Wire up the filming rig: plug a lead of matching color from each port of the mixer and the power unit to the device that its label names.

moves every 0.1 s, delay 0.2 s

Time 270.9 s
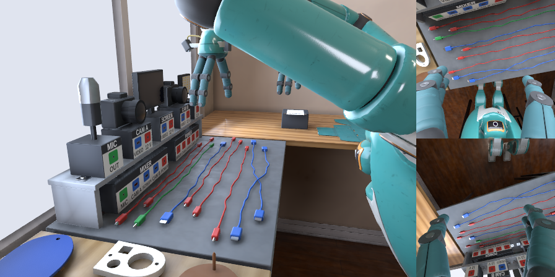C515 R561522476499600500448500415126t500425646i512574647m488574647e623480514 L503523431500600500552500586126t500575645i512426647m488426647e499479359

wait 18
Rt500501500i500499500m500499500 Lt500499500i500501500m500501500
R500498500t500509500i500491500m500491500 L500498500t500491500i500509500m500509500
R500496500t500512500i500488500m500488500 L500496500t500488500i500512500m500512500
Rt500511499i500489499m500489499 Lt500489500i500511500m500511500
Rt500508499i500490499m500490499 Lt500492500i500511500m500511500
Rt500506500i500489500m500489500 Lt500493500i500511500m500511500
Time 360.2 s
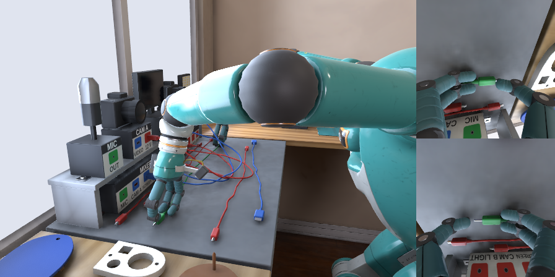C515 R513583534488599504472500404047t500467630i512531630m488531631e584507561 L475583395482597482472478407030t500524629i512477630m488477631e519509343

R522500505e519497508 L525500503
R522499505 L526500503
R522499505 L525499502
R520500505 L523499502
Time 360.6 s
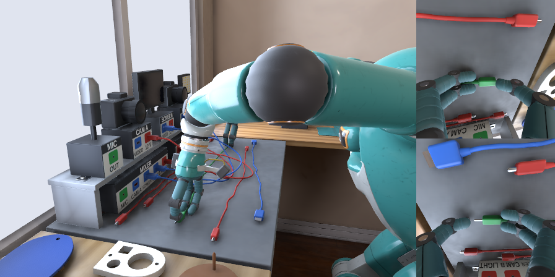C515 R522583536488599504472500404047t500467630i512531630m488531631e592505565 L486583397482597482472478407030t500524629i512477630m488477631e521508340

R516500504 L519500502
R511499502 L513499502
R505493500 L507493501
R501486498 L502486500
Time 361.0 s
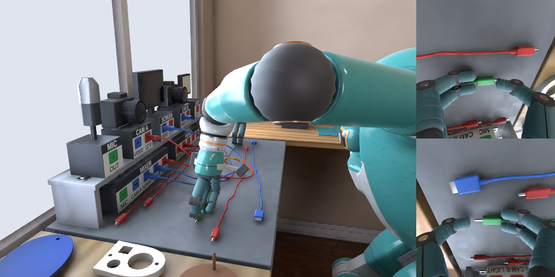C515 R530583538488599504472500404047t500467630i512531630m488531631e600504568 L495583397482597482472477407030t500524629i512477630m488477631e522508338

R499482497 L500483500
R499483497 L500484500
R499490499 L499490500
hold
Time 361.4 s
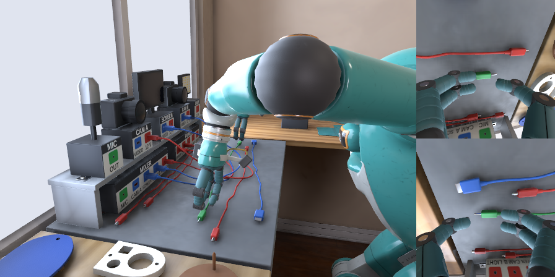C515 R531577537488599504472500404047t500467630i512531630m488531631e602502568 L496577397482597482472477407030t500524629i512477630m488477631e523505337

L500500500
hold
R500499499t500503500i500496501m500495500 L500498500
R499491500502500500500t500504499i500495500 L499490500
R496482501504500499500t500503500i500495500m500495500 L496481500
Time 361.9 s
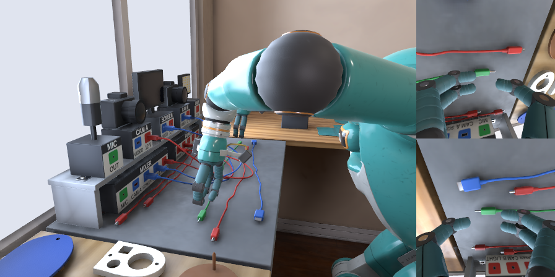C515 R531576537489599504472500404047t500467630i512531630m488531631e602502568 L496576397482597482472477407030t500524629i512477630m488477631e523505337

R486478506507500498500t500506500i500495500m500495500 L482478498e501490503
R473480512509500497500i500496500 L467481497e498493506
R463492517509500497500i500497500 L457492496e494499510
R460503519508500498500t500500499i500498499m500498499 L453502496
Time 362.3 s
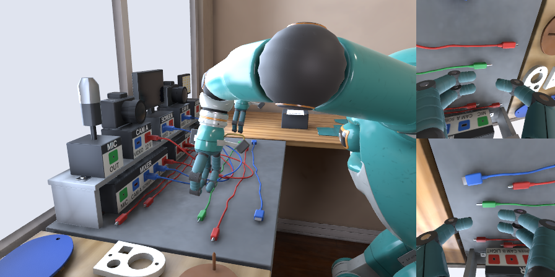C515 R528569538490599509472506404037t500472630i512526631m488526631e599501566 L493569397482597482472478407030t500524629i512477630m488477631e524502337

R464508517507500498500t500505497i500494498m500494498 L452508495
R470507514506500499500t500500499i500498499m500498499e474504486 L453508496
R478505510504500500500t500504499i500496499m500496499e482501489 L458507496500499501500
R486503506503500500500t500499502i500503501m500503501 L465506496
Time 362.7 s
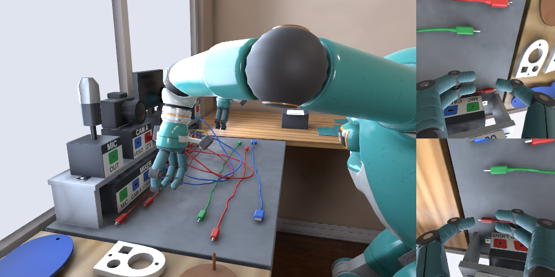C515 R512568546494598521472518406029t500476629i512522630m488522630e585502560 L473568396483597482472478407030t500524629i512477630m488477631e520504342

R493502503 L474504497
Rt500498501i500503501m500503501 L483502499
L492501500
hold
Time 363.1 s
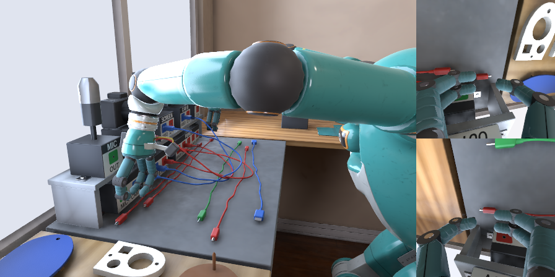C515 R506570549495597525472523407028t500477629i512522630m488522630e579502557 L458571394483597482473478406030t500524629i512477630m488477631e517507349

hold
hold
R497509501
R493517503
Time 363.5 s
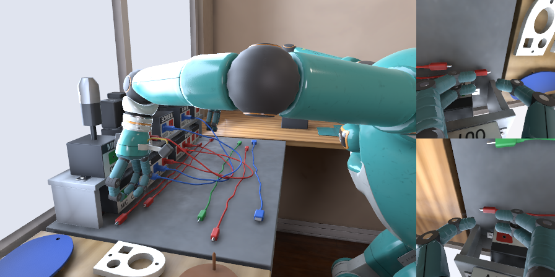C515 R506570549495597525472523407030t500476629i512523630m488523630e579502557 L456571395482597482473478406030t500524629i512477630m488477631e516508350

R492521503
R493519503
R497516501
R499511501
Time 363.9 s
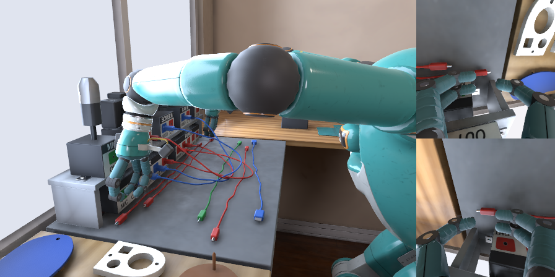C515 R503577550495597525472523407030t500476629i512523630m488523630e576505556 L456571395482597482473478406030t500524629i512477630m488477631e516508350

R500508500
R501506499500501500500
R507504498
R513501496
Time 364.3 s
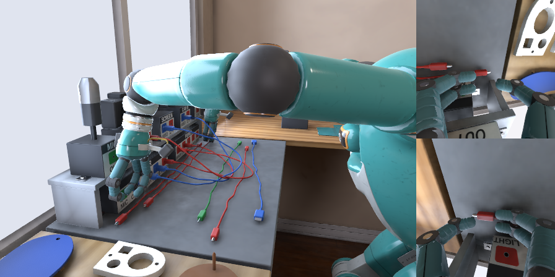C515 R502581551495597525472523407030t500476629i512523630m488523630e575508556 L456571395482597482473478406030t500524629i512477630m488477631e516508350

R518499495
R521499494
R523500494e516494509
R524500494e517493509
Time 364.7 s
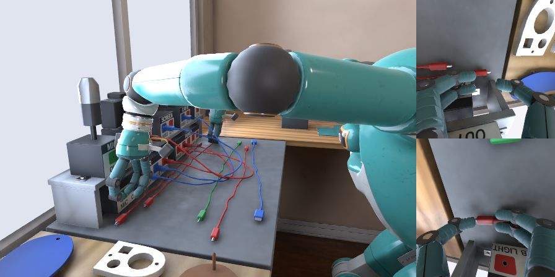C515 R508582549495597525471523407030t500476629i512523630m488523630e578508558 L456571395482597482473478406030t500524629i512477630m488477631e516508350

R523499494e514494507
R521500494
R517501495
R512499497
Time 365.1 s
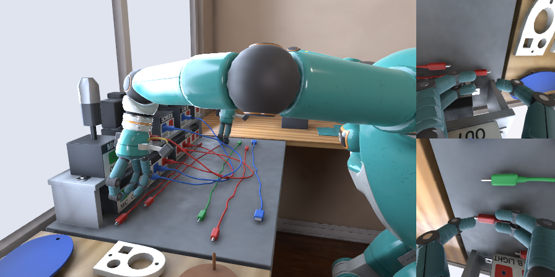C515 R518582546495597525471523407030t500476629i512523630m488523630e585505561 L456571395482597482473478406030t500524629i512477630m488477631e516508350

R506493499
R501486500
R499483500
R499483500
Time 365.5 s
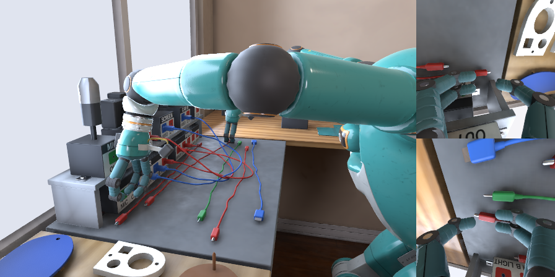C515 R523580545495597525471523407030t500476629i512523630m488523630e589504563 L456571395482597482473478406030t500524629i512477630m488477631e516508350

R500490500
R500497500
hold
hold
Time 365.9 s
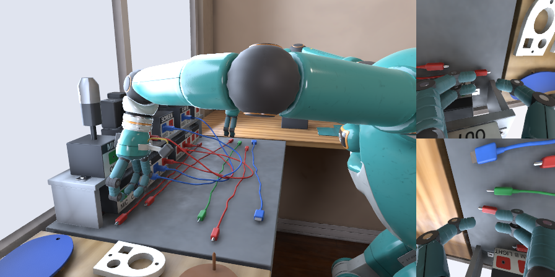C515 R522575545495597525471523407030t500476629i512523630m488523630e590502563 L456571395482597482473478406030t500524629i512477630m488477631e516508350

R499488499498500501500t500492500i500508500m500508500
R497477496496499501500i500509500m500509500
R487475486493499502500t500493500
R475482476492500502500e484493490
R462494474492500502500
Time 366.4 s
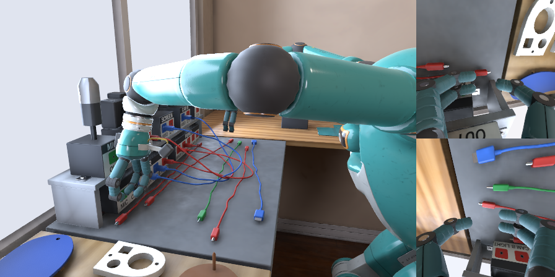C515 R521568543494598521472519406043t500469629i512530630m488529631e591501563 L456571395482597482473478406030t500524629i512477630m488477631e516508350

R455506479492500502500
R457514488493500502500
R462515495494499502500 L500500500
R472511499496499502500
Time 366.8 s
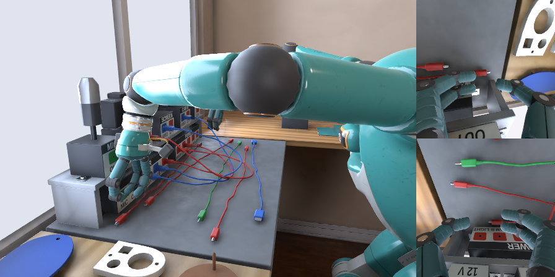C515 R502568533491599508471505404047t500467629i512532630m488532631e577503556 L456571394482597482473478406030t500524629i512477630m488477631e516508350

R482507500498500502500
R491503500
hold
hold
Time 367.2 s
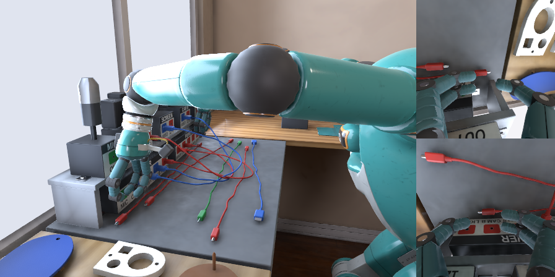C515 R494571533489599504472501404047t500467629i512532630m488532631e572506552 L456571394482597482473478406030t500524629i512477630m488477631e516508350

hold
R497508501 L496509502
R494517502 L492517503
R493521502 L491521504
R494519502e494507496 L492520503e495507510
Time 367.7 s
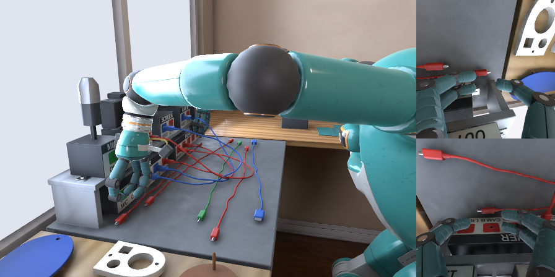C515 R493572533488599504472501404047t500467629i512532630m488532631e571507552 L455572395482597482473478406030t500524629i512477630m488477631e516508351

R497515501e496504497 L496516502
R500512500 L498511501
R500509500 L500509500
R501506500 L501507500
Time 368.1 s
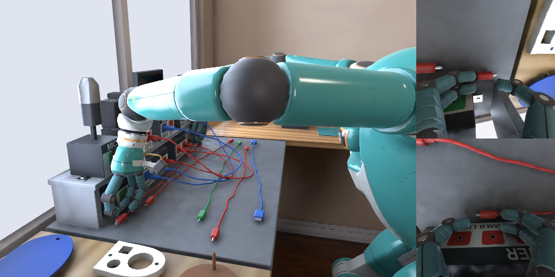C515 R491580534488599504472501404047t500467629i512532630m488532631e568510550 L452580396483597482473478406030t500524629i512477630m488477631e514512355

R505503499 L507503498
R509501498 L515501496
R513500497 L522500494
R515500496 L525499493
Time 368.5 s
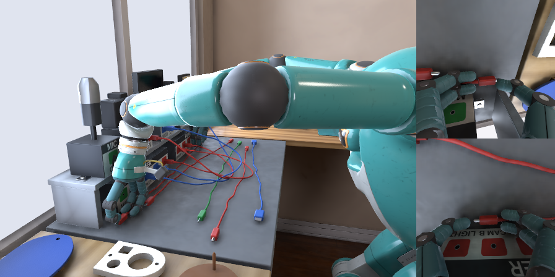C515 R491583533488599504472501404047t500467629i512532630m488532631e569512551 L453583396482597482473478406030t500524629i512477630m488477631e514513354

R516500495 L526499492
R516500495 L526500492
R516499496 L526500492
R516499496 L525500493
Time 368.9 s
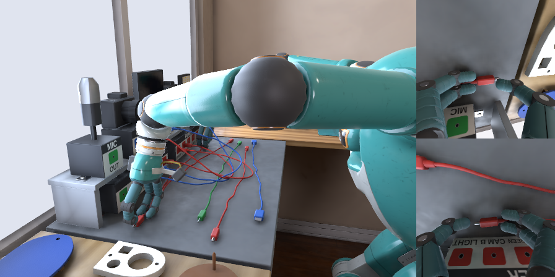C515 R497583532488599504472501404048t500467629i512532630m488532631e573510554 L463583393482597482473478406030t500524629i512477630m488477631e518511345

R513500496 L520500495
R509499497e503500503 L514499497e505494493
R504493499e502494501 L507493498
R501486500e502490500 L502486499e502495499
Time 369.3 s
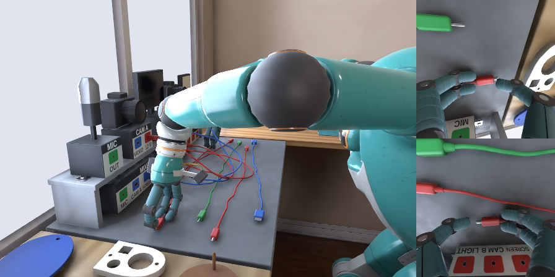C515 R504583530488599504472501404048t500467629i512532630m488532631e577509557 L474583390482597482473478406030t500524629i512477630m488477631e521510338

R500482500 L500482500e502494499
R500484500 L500484500
R499489500 L499489500
L500497500
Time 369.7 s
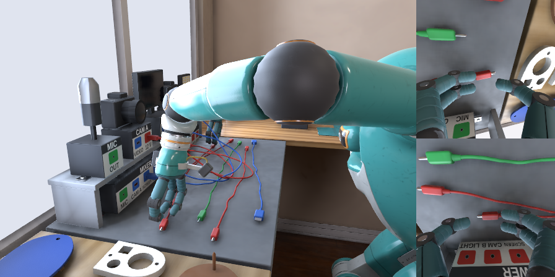C515 R505578529488599504472501404047t500467629i512532630m488532631e578506558 L476578389482597482473478406030t500524629i512477630m488477631e523507337

L500500500
hold
R500500500500501500500t500503500i500496500m500496500 L500500500500499500500t500495500i500504500m500504500
R499497498502505498500t500511500i500488500m500488500 L500498501500495499500t500496499i500502499m500502499
R497495496504510496500i500488500m500488500 L500497502500491497500t500490496i500507497m500507497
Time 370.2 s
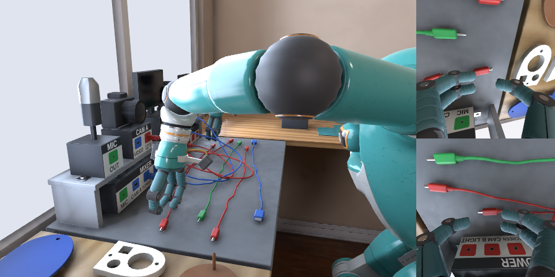C515 R505576529488599504472501404047t500467629i512532630m488532631e579505557 L476576389482597482473478406030t500524629i512477630m488477631e523506337

R496494495506513495500t500503499i500499499m500499499 L500496503501488496500t500499500i500501500m500502500
R497494495506516495500t500509496i500495497m500495497 L500496502502484497500t500494497i500506498m500506498
R498496497503525498500t500501500i500497500m500497500 L500497502503472502500t500503502i500499502m500500502
R499498499500535503500t500501501e497496496 L500499501504461506500t500498500i500503500m500503500
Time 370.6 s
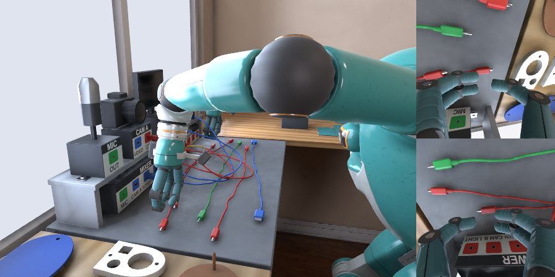C515 R504574528494599510460507409029t500476629i512522630m488522630e574505554 L476574390488597481484479404018t500517627i512482629m488482629e522506339

R500500500500541505500i500500502m500500502 L500500500504455508500t500503503i500498502m500498502e500498501
R500500500500542506500t500507497i500494498m500494498 L500500499504453509500m500498501
R500500500499542506500t500502500i500499500m500499500 L500499500504453510500
R500500500499542506500t500504498i500495498m500495498e501497500 L500500500504454509500t500501500
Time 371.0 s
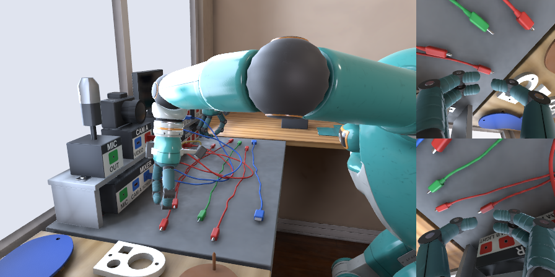C515 R504573528498599514423507437024t500478629i512520630m488520630e571503551 L476574390492598481535485408017t500517628i512484630m488484630e521506340

R500500500499542505500t500498502i500502501m500502501 L500500500504454509500
R500499499500539505500 L500500501504455509500
R500499499502528502500 L500498501503465504500e498499504
R498497497503516499500i500501501 L500495502502477498500
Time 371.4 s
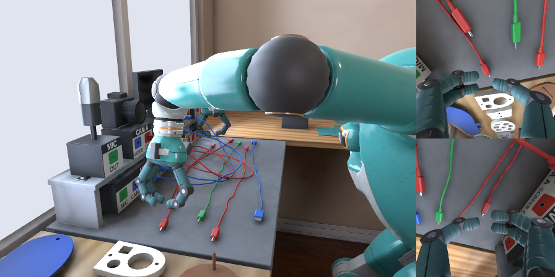C515 R504573528498599513400498502018t500482628i512517629m488517630e571503551 L476574390492598480591500459020t500519629i512482631m488482631e521506340

R497496497503510497500 L500496502501489497500
R498496497504508497500
R499497498
R499499499501501499500
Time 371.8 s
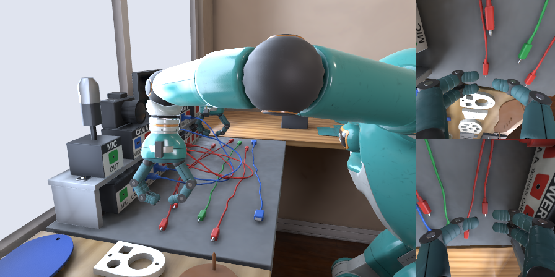C515 R503572527503599517403499524021t500481629i512519631m488518630e568502548 L476572391498598481599500487021t500519629i512482631m488482631e520506342

hold
hold
R501510500e499500499 L500510500
R501519500 L500519499
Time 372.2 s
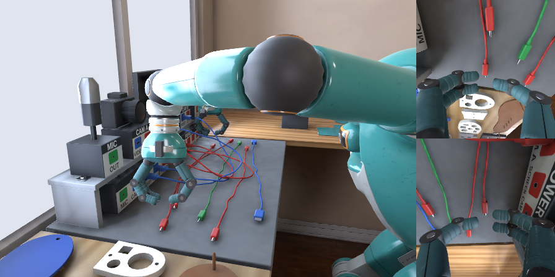C515 R503571526505598519404500528021t500481629i512519631m488519630e566502546 L476572391498598481599500487021t500519629i512482631m488482631e520506342

R500521500 L501522499
R499519500 L500518500
R500516500 L500515500
R500512500 L500511500
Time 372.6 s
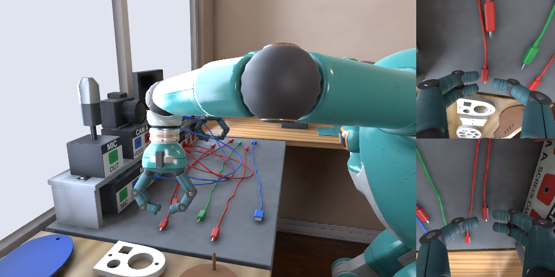C515 R503577526505598519404500528021t500481629i512519631m488519630e566504546 L476578391498598481599500487021t500519629i512482631m488482631e520508342

R500509500 L500509500
R500507500 L500508500
R500504500
Le500496501
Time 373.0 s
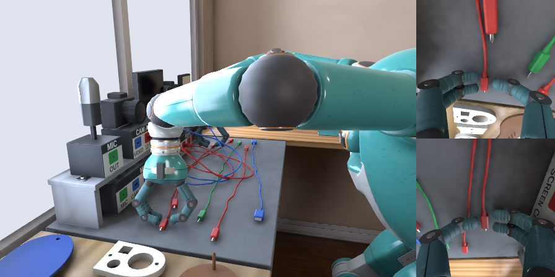C515 R503583526505598519404500528021t500481629i512519631m488519630e565507546 L476584391498598481599500487021t500519629i512482631m488482631e519511343

Li500499501
hold
hold
hold
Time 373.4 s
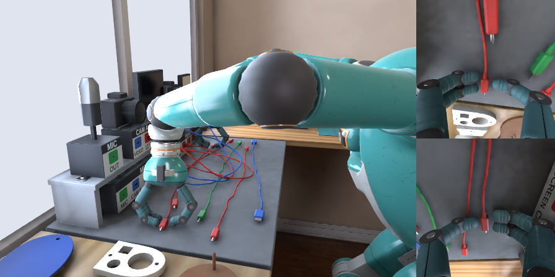C515 R503583526505598519404500528021t500481629i512518630m488519630e565507546 L476584391498598481599500487020t500519629i512482630m488482631e519510343

R501501500t500505500i500496501m500495500 Lt500495500i500504501m500505500
R502501501 L500501499
Rt500505500i500496501m500495500 Li500504501m500505500
Rt500503500i500496500m500495500 Lt500497500i500504501m500505500
Rt500503500i500496500m500495500 Lt500497500i500504501m500505500
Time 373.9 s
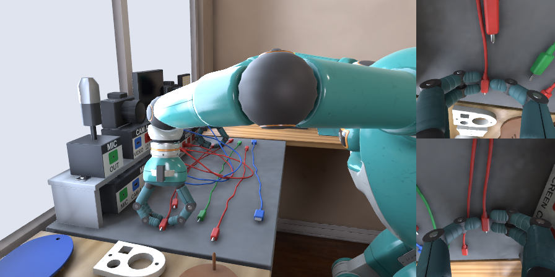C515 R503583526505598519404500528013t500485629i512515630m488515630e565507546 L476585391498598481599500487013t500515629i512485630m488485631e519510343

Rt500498500i500498501m500501500 Lt500502500i500504501m500501500
Rt500506495i500495497m500494496 Lt500494495i500505497m500506496
Rt500515489i500489493m500488492 Lt500485489i500511493m500513491
Rt500520485i500484490m500483489 Lt500479484i500515490m500517488
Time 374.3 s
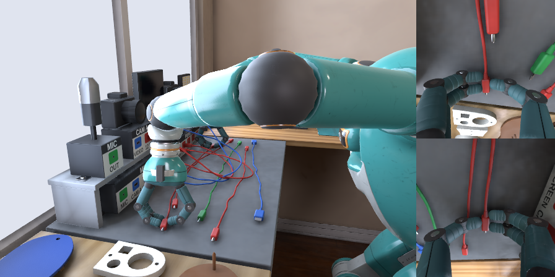C515 R503583526505598519404500528010t500485630i512512630m488513631e565507546 L476584391498598481599500487010t500515630i512488630m488488631e519510343

R500499500m500484491 L500500500t500480486m500516490
R500493500t500520486i500483491m500483491 L500494500t500479486i500516491m500517490
R500487500i500483490m500483490 L500487500
R500482500t500520485 L500482500t500480485i500517490m500518489
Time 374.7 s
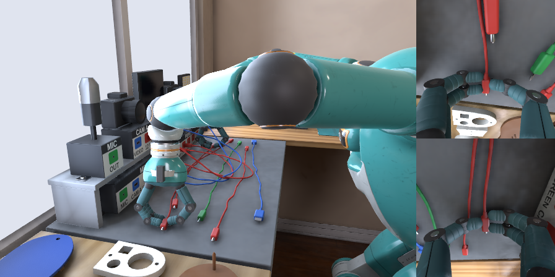C515 R503583526505598519404500528008t500487628i512512630m488512630e565507546 L476585391498598481599500487008t500513629i512488629m488489630e519510343

R500482500m500482489 L500482500
R499489500 L500489500
R500496500 L500496500
hold
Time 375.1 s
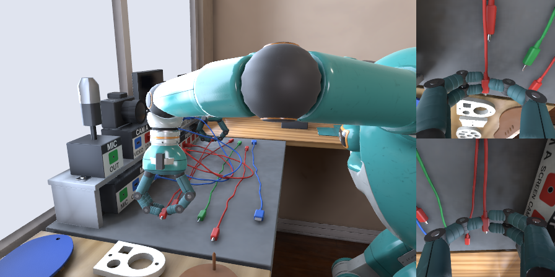C515 R503576526505598519404500528007t500487629i512512630m488512630e566504547 L476578391498598481599500487007t500513629i512488630m488489631e520508342

hold
R500489500 L500488500
R502478498 L502476500
R514469494 L511466498
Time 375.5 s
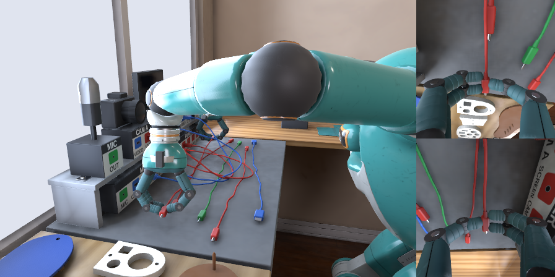C515 R503576526505598519404500528007t500487629i512512630m488512630e566504547 L476577391498598481599500487007t500513629i512488630m488489631e520507342

R528467491 L522464496
R541472488e525480515 L531472493
R549482486e527483516 L537482491i500518489
R552487485e528487516 L538487489
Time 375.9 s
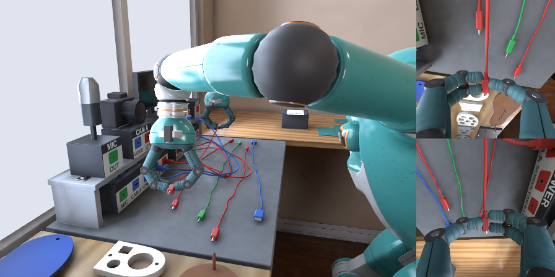C515 R511563523505598519404499528007t500487629i512512630m488512630e571498549 L482563390497598481599500487007t500513629i512488630m488489630e523502339

R552488485e526489514 L538488490e519491481
R552488485500499499500e525491512 L539488492500501499500e518492482
R548487485499497499500e523491510 L538487495500504499500e517493485
R532490488499492499500 L527490505500510500500
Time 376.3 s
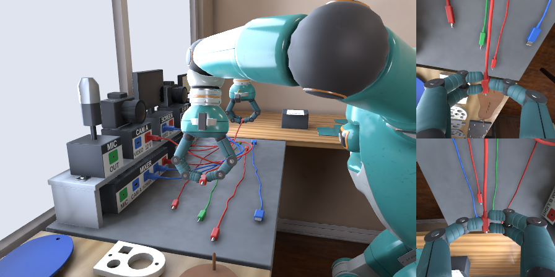C515 R533557516505598519404499528007t500487629i512512630m488512630e583492556 L499557385497598481599500487007t500513629i512488630m488489631e530499330

R514492492499486499500 L514492515500515500500
R500494496500483499500 L504494522500518499500
R493495497500483499500 L499495523500519499500
R491496497499483499500 L498495523501519499500
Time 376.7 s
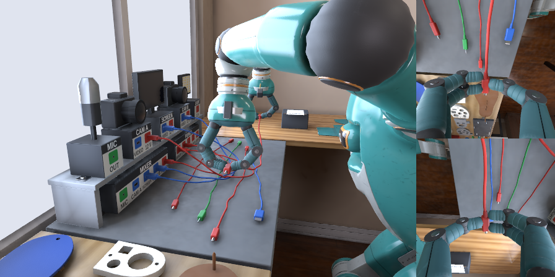C515 R544553512502598519401500513007t500487629i512512630m488512630e590489558 L509553388494598482595500470007t500513629i512488630m488489631e534496327

R492496498499483500500 L499495522501519499500
R492495498499483500500t500520485i500482488 L499495523501519500500
R492495498499482500500 L498495523501519500500
R491496498500482501500 L498496522500519500500i500518488m500518489e491496515
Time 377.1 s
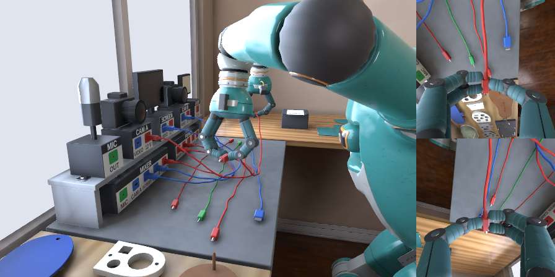C515 R541551511498598519401500487007t500487629i512512630m488512630e589489558 L508551398490598485583500444007t500513629i512488630m488489631e529496333

R491496499500483501500 L498496522500519500500e492495515
R492495499499483500500 L499495523501519500500
R492495499499483500500 L499495522501519500500
R491495498500483500500e500497499 L498495522501519501500
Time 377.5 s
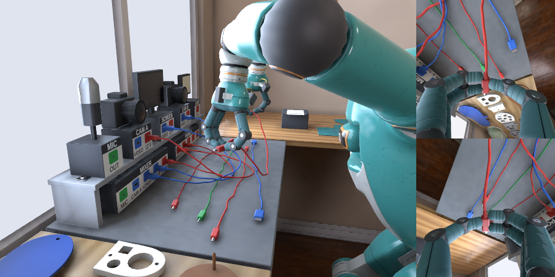C515 R537549510493598517408500462007t500487629i512512630m488512630e588489558 L508549408486598488564500423007t500513629i512488630m488489631e525494340

R491496498500483500500 L498496522500518501500
R491495498500483501500 L498496522500518500500
R492496498499483501500 L498495522500519500500
R492495498499483500500 L498495523501519500500
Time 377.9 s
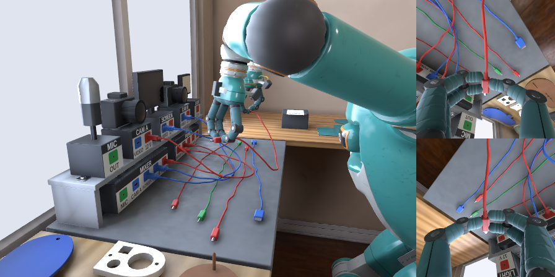C515 R533547509489598514420499439007t500487629i512512630m488512630e588489558 L507547417483598493540500408007t500513629i512488630m488489631e521494347

R490495499500483500500 L497495523501519500500
R486496500500483500500 L493496523500519500500
R481496501499483500500 L489496524500519500500
R475496503499483500500 L483496526501519500500
